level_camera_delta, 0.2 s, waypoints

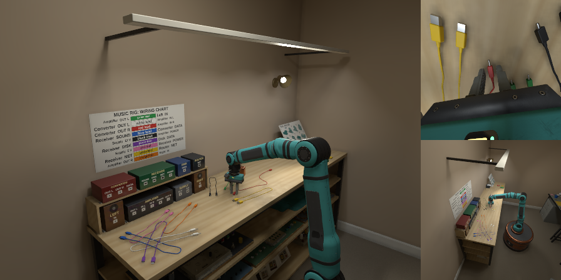R 139 714 1539, 0 100 0, -91 0 41, 25. Camera 733, 0 24 97, 100 1 0

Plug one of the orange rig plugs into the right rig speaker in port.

R504486489500500500503
